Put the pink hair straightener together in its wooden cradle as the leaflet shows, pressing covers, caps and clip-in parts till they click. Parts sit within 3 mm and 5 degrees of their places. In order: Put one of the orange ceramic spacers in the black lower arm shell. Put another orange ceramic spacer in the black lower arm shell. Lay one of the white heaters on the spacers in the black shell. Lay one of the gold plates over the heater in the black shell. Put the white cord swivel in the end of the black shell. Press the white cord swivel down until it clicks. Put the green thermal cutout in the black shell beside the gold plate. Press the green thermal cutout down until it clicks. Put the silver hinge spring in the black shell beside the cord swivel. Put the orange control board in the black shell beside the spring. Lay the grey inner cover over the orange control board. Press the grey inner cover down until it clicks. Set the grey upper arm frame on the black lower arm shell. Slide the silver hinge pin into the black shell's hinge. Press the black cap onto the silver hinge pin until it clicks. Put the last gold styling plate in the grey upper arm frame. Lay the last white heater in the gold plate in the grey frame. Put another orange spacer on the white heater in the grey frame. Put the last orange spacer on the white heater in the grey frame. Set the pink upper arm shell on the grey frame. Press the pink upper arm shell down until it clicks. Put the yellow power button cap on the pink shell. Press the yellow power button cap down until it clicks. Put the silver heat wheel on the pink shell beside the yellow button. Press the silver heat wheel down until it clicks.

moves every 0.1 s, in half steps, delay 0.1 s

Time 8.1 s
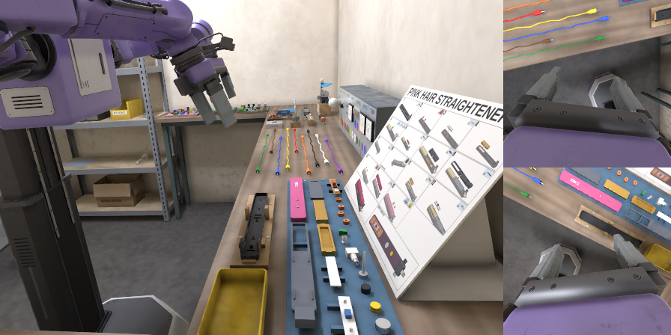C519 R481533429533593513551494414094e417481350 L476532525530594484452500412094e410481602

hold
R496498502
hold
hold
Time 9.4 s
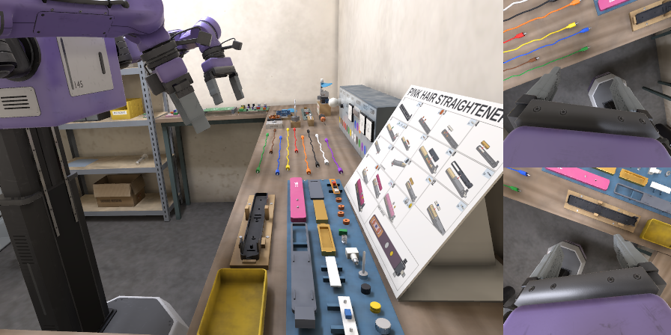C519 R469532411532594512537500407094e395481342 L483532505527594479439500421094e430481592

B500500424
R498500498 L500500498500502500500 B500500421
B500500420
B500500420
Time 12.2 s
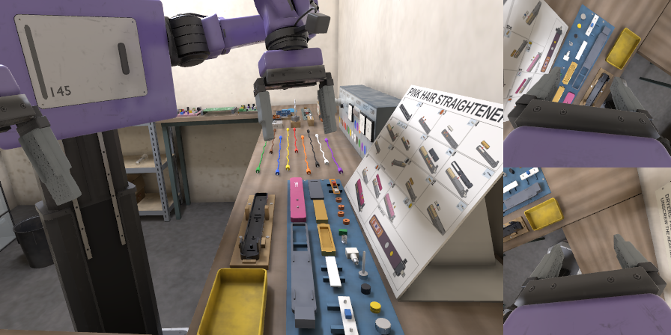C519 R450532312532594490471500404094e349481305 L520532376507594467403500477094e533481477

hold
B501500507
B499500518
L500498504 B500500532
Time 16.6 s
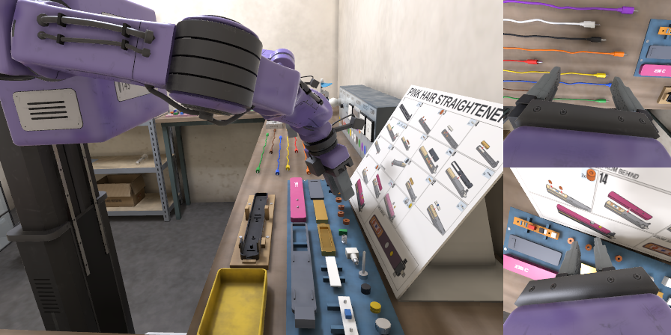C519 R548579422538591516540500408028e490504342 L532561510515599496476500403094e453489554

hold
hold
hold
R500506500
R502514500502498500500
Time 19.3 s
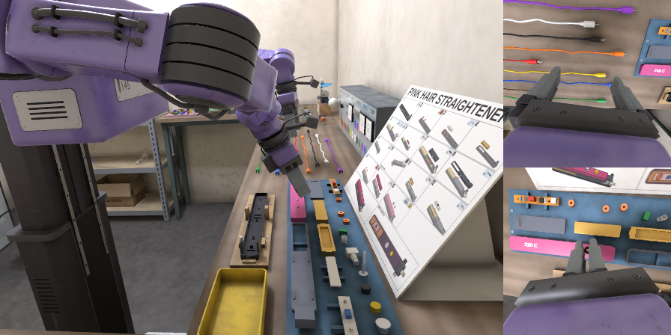C519 R523576422542590507514501401013e490500339 L532561510515599496476500403094e453489554

R382508501498536502500
R414526500500530500500
R448538500500524500500
R478532499
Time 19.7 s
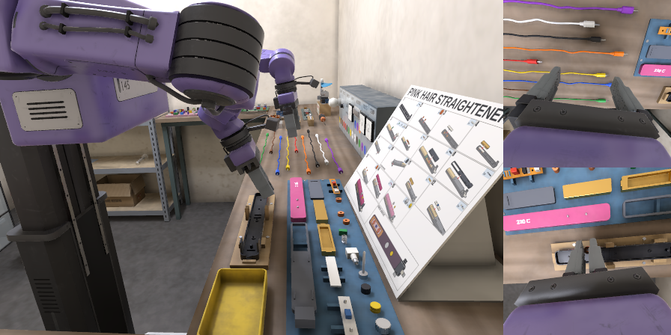C519 R504576422543590498495500400013e492501344 L532561510515599496476500403094e453489554

hold
hold
hold
hold
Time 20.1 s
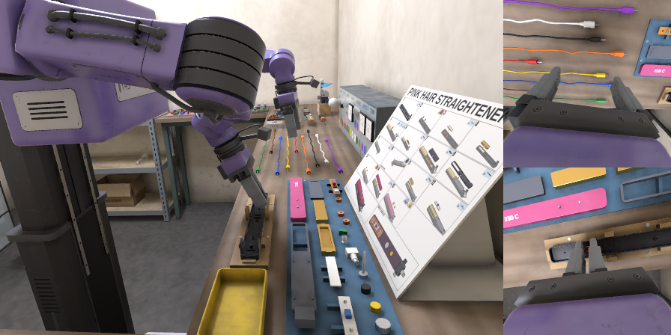C519 R501580422542590496489500401013e492503346 L532561510515599496476500403094e453489554

R500502502
R500506504500500502500
R500510502
R500514502
R500516500
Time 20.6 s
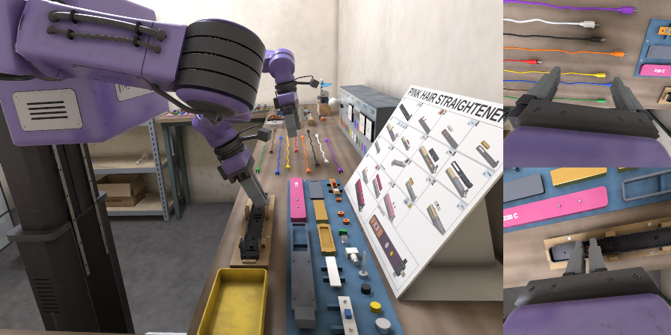C519 R501581423542591496489500401013e492504347 L532561510515599496476500403094e453489554

R500516500
hold
R498506500
hold
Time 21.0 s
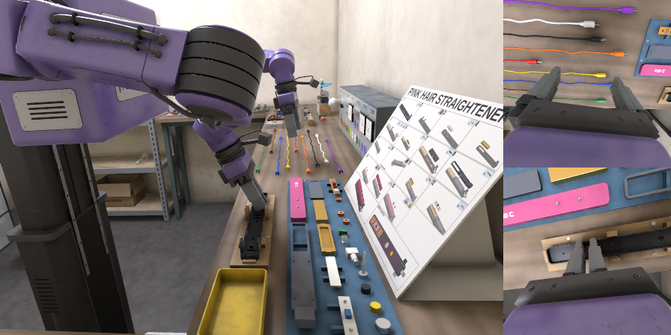C519 R501584423542591496489500401013e491505347 L532561510515599496476500403094e453489554

hold
R500502498500500500510
R500502498500500500505
hold
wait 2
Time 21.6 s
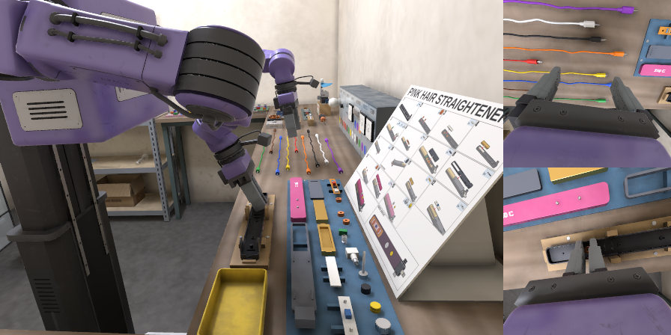C519 R501584423542591496489500401013e491505347 L532561510515599496476500403094e453489554

hold
R508484500
R522454503
R552436508500500500506
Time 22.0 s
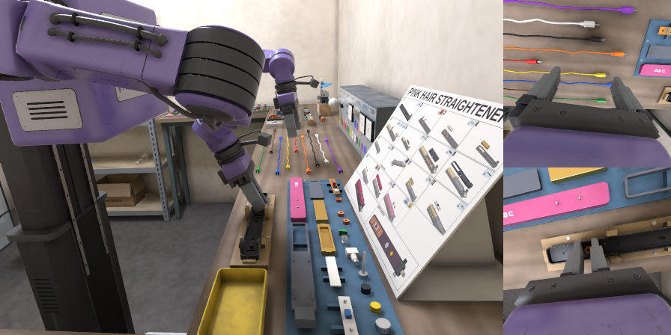C519 R501583423542591496489500401018e492504347 L532561510515599496476500403094e453489554

R585440516
R613460521
R629476524
R635490524
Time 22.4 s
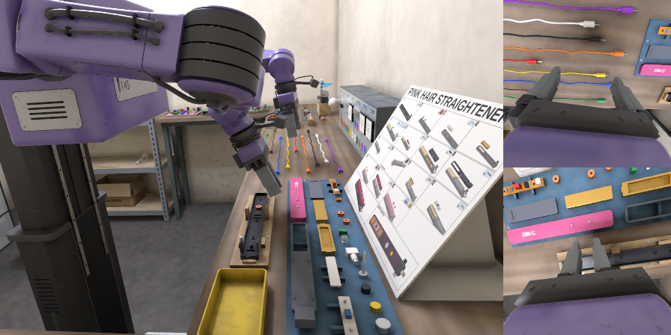C519 R512574425542591495489500401024e492500347 L532561510515599496476500403094e453489554

R637498524
R633508524
R629516522
R607528519500500498500
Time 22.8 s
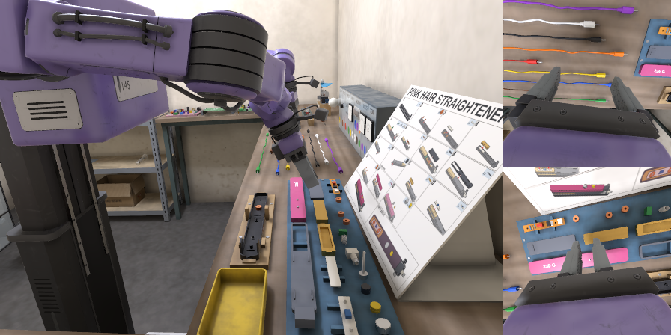C519 R535573429541591495489500401024e493501353 L532561510515599496476500403094e453489554

R575538514
R542538506
R518526503
hold
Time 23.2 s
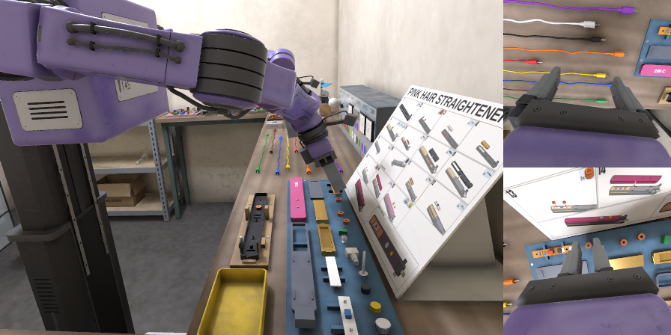C519 R549579432541591495489500401024e493505361 L532561510515599496476500403094e453489554

hold
hold
hold
R500508498
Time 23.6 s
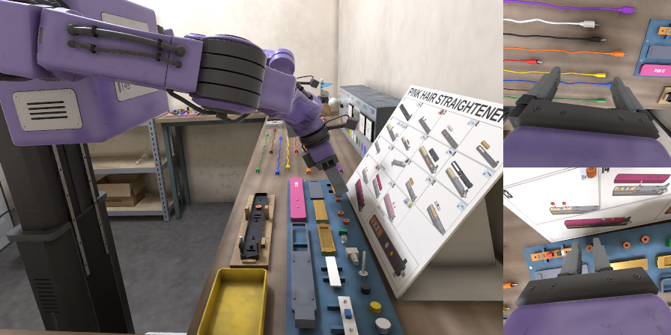C519 R550580432542591495489500401024e493506362 L532561510515599496476500403094e453489554

R500516496
R500526496
R500532498
R498526500
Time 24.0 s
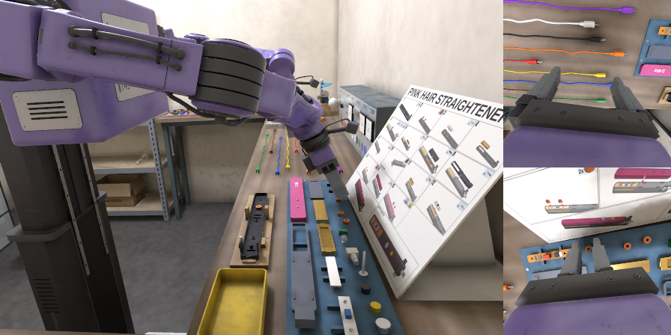C519 R550583432542591495489500401024e492507362 L532561510515599496476500403094e453489554

R498518500
hold
R500502500
hold
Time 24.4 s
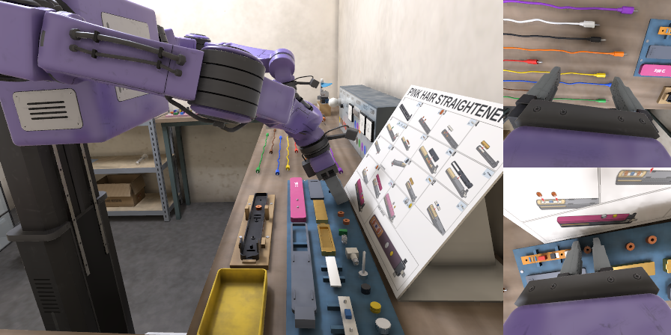C519 R550586432542591495489500401024e492509362 L532561510515599496476500403094e453489554

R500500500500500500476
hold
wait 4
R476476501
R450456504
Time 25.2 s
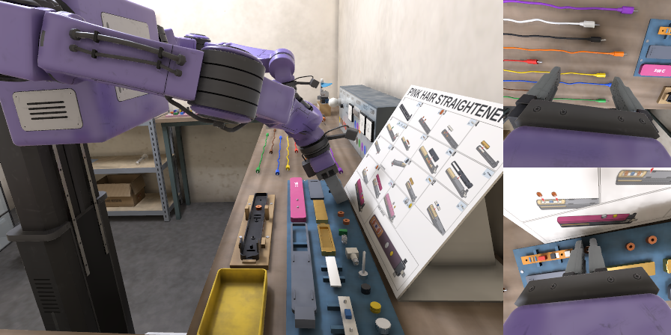C519 R550586432542591495489500401013e492509363 L532561510515599496476500403094e453489554

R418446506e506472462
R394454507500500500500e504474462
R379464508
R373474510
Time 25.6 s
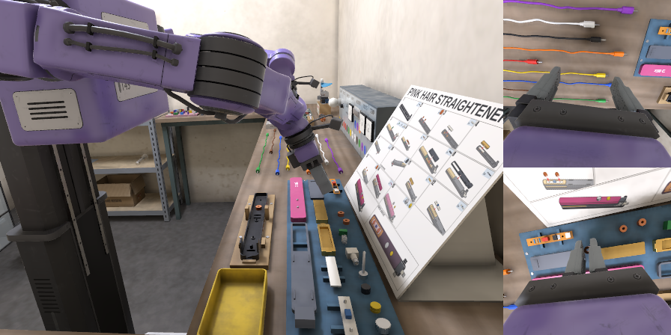C519 R539579433542590496490500401014e493505357 L532561510515599496476500403094e453489554

R371482508
R369490508
R375498508
R388510507
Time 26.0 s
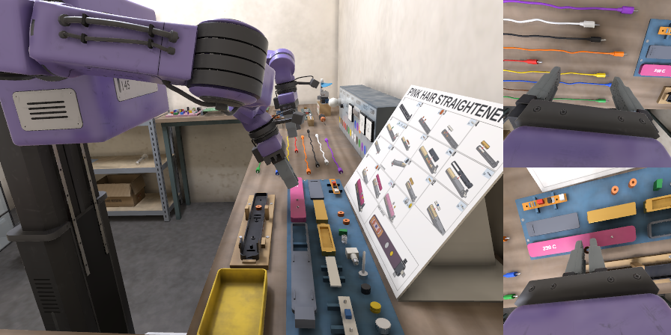C519 R518575434543590496490500401013e493502355 L532561510515599496476500403094e453489554

R418526506
R450538504
R478532501
hold
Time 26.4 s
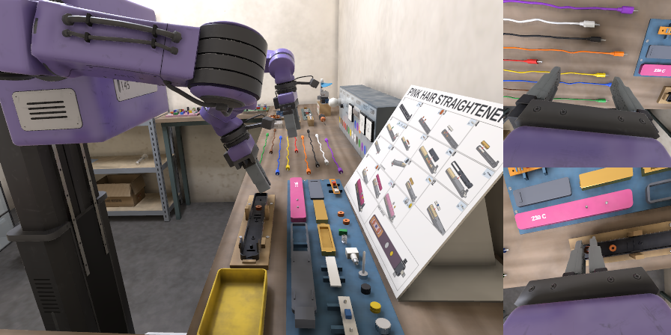C519 R503578435542590495489500401013e493504358 L532561510515599496476500403094e453489554

hold
hold
R500500500
hold
hold
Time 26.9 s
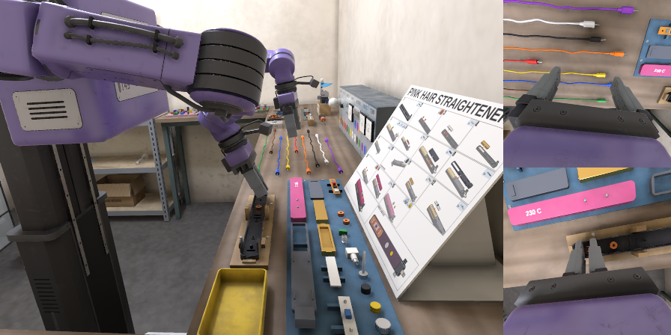C519 R502580435542591495489500401013e493505358 L532561510515599496476500403094e453489554

R500502502
R498506502
R498512502
R500516500
R500516500
